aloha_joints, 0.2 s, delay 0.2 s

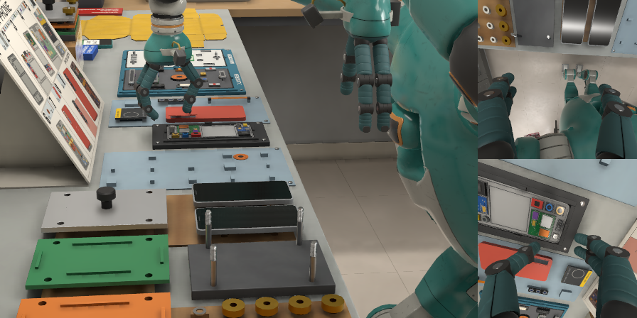R joints 120 75 -79 100 101 -90 34, 535 -230 44, 0 0 -100, 95 32 0, 52, tips 0 -35 145, 12 34 147, -12 34 147. L joints 134 93 -52 134 -44 107 -8, 293 228 200, 0 0 -100, 0 -100 0, 126, tips 0 75 145, 12 -74 147, -12 -74 147. Torso joints 336. Base. Camera 561 1205 526, -10 -92 -38, -99 11 1
[2.338, 1.628, -0.906, 2.343, -0.760, 1.862, -0.136, 1.00, 0.000, 0.075, 0.145, 0.012, -0.074, 0.147, -0.012, -0.074, 0.147, 2.094, 1.304, -1.370, 1.752, 1.771, -1.572, 0.594, 0.42, 0.000, -0.035, 0.145, 0.012, 0.034, 0.147, -0.012, 0.034, 0.147, 0.336, 0.000, 0.000, 0.000]

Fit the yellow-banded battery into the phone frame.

[2.338, 1.627, -0.906, 2.343, -0.760, 1.862, -0.136, 1.00, 0.000, 0.075, 0.145, 0.012, -0.074, 0.147, -0.012, -0.074, 0.147, 2.068, 1.292, -1.365, 1.544, 1.755, -1.592, -0.199, 0.41, 0.000, -0.035, 0.145, 0.012, 0.033, 0.147, -0.012, 0.034, 0.147, 0.336, 0.000, 0.000, 0.000]
